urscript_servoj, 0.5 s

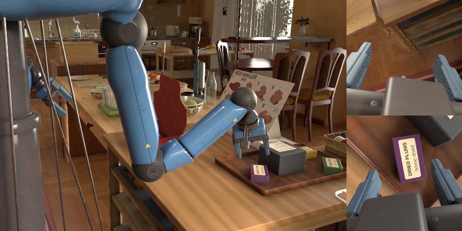R joints 50 4 124 19 -103 -58, 398 -512 884, 50 -8 -86, 21 -95 22, 77. L joints 31 4 127 45 -111 -83, 457 262 940, 48 -47 -74, -87 -32 -37, 94. Torso joints 607. Base. Camera -741 -697 1310, 89 36 -27, 38 -93 1
servoj([0.8753, 0.0785, 2.1561, 0.3318, -1.7945, -1.0083]) # right
rq_move(45) # right
servoj([0.5416, 0.0743, 2.2182, 0.7805, -1.9460, -1.4476]) # left
rq_move(0) # left
set_torso([0.607])
set_base([0.000, 0.000, 0.0000])

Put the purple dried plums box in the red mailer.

servoj([0.9133, 0.1735, 1.9676, 0.3323, -1.8367, -1.0546]) # right
servoj([0.5394, 0.0748, 2.2185, 0.7781, -1.9464, -1.4464]) # left
